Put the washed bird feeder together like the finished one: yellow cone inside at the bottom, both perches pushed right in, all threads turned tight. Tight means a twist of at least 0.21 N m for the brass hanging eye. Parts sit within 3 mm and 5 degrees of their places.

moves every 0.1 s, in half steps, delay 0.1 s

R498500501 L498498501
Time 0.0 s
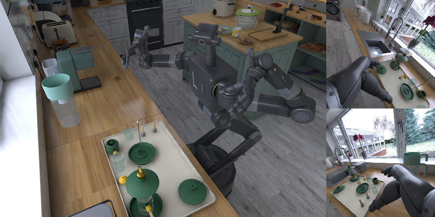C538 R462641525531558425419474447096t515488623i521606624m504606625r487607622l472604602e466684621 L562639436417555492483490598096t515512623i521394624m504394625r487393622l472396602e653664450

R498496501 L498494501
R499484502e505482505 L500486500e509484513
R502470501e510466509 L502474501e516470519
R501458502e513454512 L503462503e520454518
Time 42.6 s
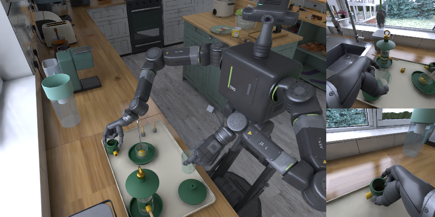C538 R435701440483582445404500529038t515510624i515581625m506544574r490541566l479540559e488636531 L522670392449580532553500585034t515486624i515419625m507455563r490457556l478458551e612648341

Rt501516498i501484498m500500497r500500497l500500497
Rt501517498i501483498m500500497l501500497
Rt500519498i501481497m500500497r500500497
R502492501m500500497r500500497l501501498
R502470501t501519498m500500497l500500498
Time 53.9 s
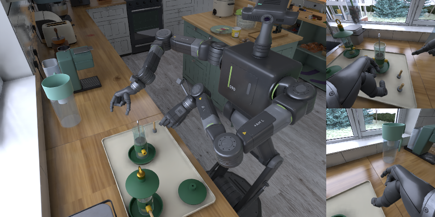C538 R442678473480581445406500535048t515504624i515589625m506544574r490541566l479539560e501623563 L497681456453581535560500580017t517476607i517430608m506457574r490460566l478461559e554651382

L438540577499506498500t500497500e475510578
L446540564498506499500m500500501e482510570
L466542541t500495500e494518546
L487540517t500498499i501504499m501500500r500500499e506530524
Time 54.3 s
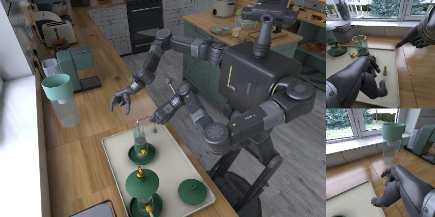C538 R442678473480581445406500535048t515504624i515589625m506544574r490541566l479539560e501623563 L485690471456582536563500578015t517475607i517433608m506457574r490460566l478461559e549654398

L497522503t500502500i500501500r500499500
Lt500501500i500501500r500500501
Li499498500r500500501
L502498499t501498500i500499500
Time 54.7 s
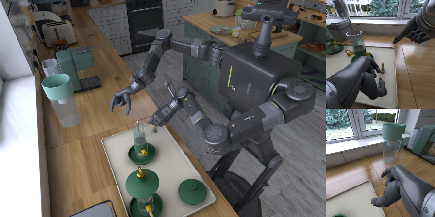C538 R442677473479581445406500535048t515504624i515589625m506544574r490541566l479539560e501623563 L484694472455582536563500577014t517475607i517435608m507457574r490460566l478461559e549658401

Lt500499500i500501500
L502512499t501495500i501505500e508518502
L502530499502502501500t500495500e517538507
L502534499i500505500e517538507
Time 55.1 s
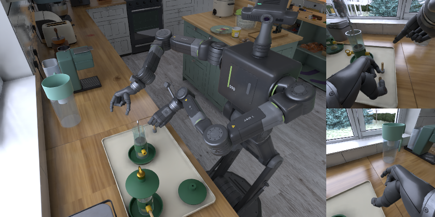C538 R442678473480581445406500535048t515504624i515589625m506544574r490541566l479539560e501623563 L483696472455582536563500577010t518471607i518437608m507457574r490460566l478461559e550659401

L502524499500500500500t500497500i500505500
L502514499i500505500
Lt500498500i501505500
Lt500497500i501505500
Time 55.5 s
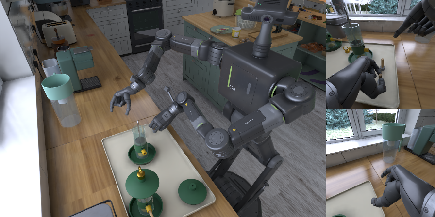C538 R442678473480581445406500535048t515504624i515589625m506544574r490541566l479539560e501623563 L483701472456582537564500577003t518467607i518442608m507457574r490460566l478461559e552664402

Lt500496500i501505500
Lt500500499i500501499r500500499
Lt500497497i500503497m499500498r500500497l501500498
Lm500500497
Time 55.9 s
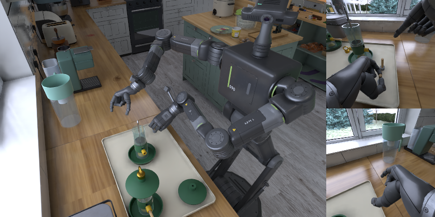C538 R442678473480581445406500535048t515504624i515589625m506544574r490541566l479539560e501623563 L483701472456582537564500577001t517467607i519445608m507457574r490460566l478461559e552664402

Lt501495498i501504498m500500497r500500497l501500497
Lt501497499m500500497r500500497
Li501505498m500500497r500500497l500500498
Lm500500497r500500497l500500498
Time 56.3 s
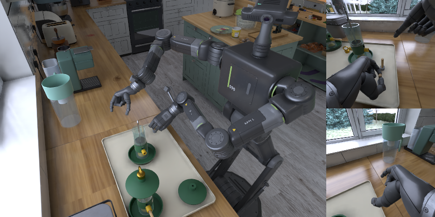C538 R442678473480581445406500535048t515504624i515589625m506544574r490541566l479539560e501623563 L483701472456582537564500577000t518466606i519444608m507457570r490460562l479461556e552664402

hold
Lm500500497r500499497l501499498
hold
hold
L502484499m500499498r499499499l500499499
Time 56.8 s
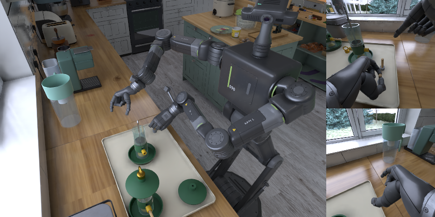C538 R442678473480581445406500535048t515504624i515589625m506544574r490541566l479539560e501623563 L483701472456582537564500577000t518466606i519445608m507457566r490459559l479460553e552664402

L502472499
L502460499
L505458495504498499500
L511460474518490496500e505496474
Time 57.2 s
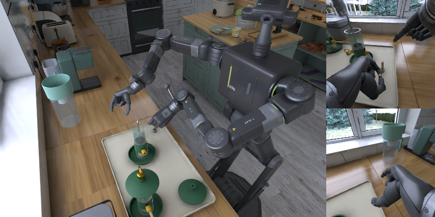C538 R442678473480581445406500535048t515504624i515589625m506544574r490541566l479539560e501623563 L483695472456582537564500577000t518466606i519445608m507456564r490459558l479459553e552663402

L518470447531480492500e516502446
L525480428542474490500e532516432
L529488421548470490500e546530429
L529492423549470488500
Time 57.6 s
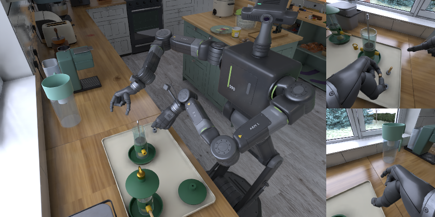C538 R442678473480581445406500535048t515504624i515589625m506544574r490541566l479539560e501623563 L487690462454574549551477583000t518466606i519445608m507456564r490459558l479459553e555663392

L526494424549470488500
L522496423549470488500
L516500424549470488500e565534451
L510504424549470488500e566530455
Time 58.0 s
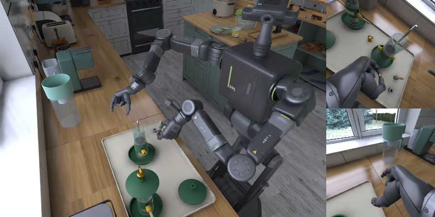C538 R442678473480581445406500535048t515504624i515589625m506544574r490541566l479539560e501623563 L492688446447558562530444578000t518466606i519445608m507456564r490459558l479459553e568672379

L505506427548470490500e564528463
L501510428548470490500e562528471
L497514427549468488500e559526479
L490518427549468488500e554522485
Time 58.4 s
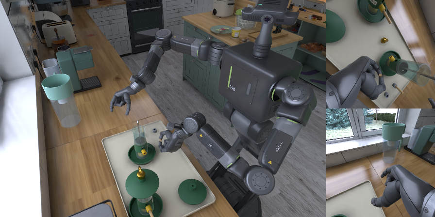C538 R442678473480581445406500535048t515504624i515589625m506544574r490541566l479539560e501623563 L492690431436539566509418557000t518466606i519445608m507456564r490459558l479459553e582678371

L484520427548470490500
L481522431548470490500
L479522430551470489500
L479522432549470488500
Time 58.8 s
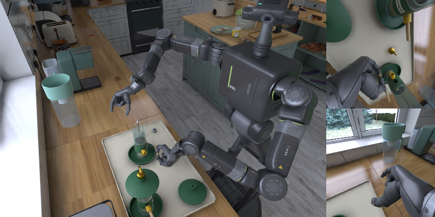C538 R442678473480581445406500535048t515504624i515589625m506544574r490541566l479539560e501623563 L488694416424521561493403524000t518466606i519445608m507456564r490459558l479459553e592683369

L479520441544472491500
L479514470533478494500
L482508499519488497500
L489502511509494498500
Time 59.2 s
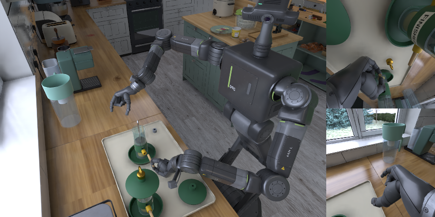C538 R442678473480581445406500535048t515504624i515589625m506544574r490541566l479539560e501623563 L483697406415510551485401494000t518466606i519445608m507456564r490459558l479459553e595686371

hold
hold
hold
hold
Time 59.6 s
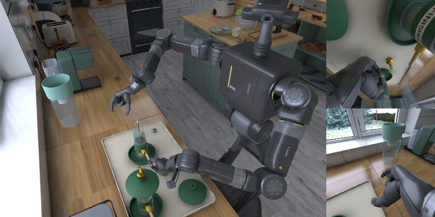C538 R442678473480581445406500535048t515504624i515589625m506544574r490541566l479539560e501623563 L481697407414509550485402492000t518466606i519445608m507456564r490459558l479459553e594687373

Rt500499500i500503500
Rt500494500i500508500
Rt500488500i500513499
Rt500486499i501513498
Rt500490498
